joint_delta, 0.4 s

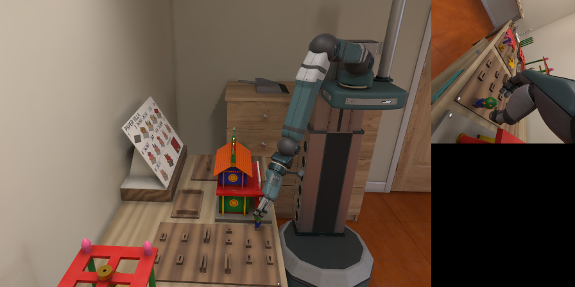R joints 41 69 89 -22 -36, 534 -429 87, -7 -41 -91, 97 -24 3, 46, tips 15 16 125, 21 77 125, 4 77 125. Torso joints 789. Base. Camera 1427 -537 745, -91 -4 -42, -4 100 -1

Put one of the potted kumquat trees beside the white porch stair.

R500544468487506501t500500500i500501500m500500500 B500500500
